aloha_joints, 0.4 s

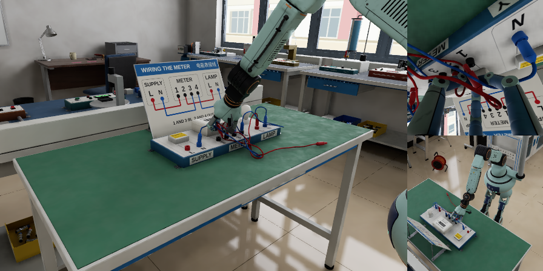R joints -1 39 99 -92 16 71, 635 -49 79, 55 -25 -80, 82 37 45, 0, tips 0 -7 135, 8 4 136, -3 4 135. Torso joints 274. Base. Camera 27 742 423, 61 -71 -35, -76 -65 2
[-0.026, 0.682, 1.732, -1.608, 0.272, 1.240, 0.00, 0.000, -0.007, 0.135, 0.008, 0.004, 0.136, -0.003, 0.004, 0.135, 0.274, 0.000, 0.000, 0.000]

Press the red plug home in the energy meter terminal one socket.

[-0.015, 0.689, 1.784, -2.177, 0.312, 1.826, 0.00, 0.000, 0.002, 0.128, -0.005, -0.002, 0.126, 0.007, -0.004, 0.127, 0.274, 0.000, 0.000, 0.000]
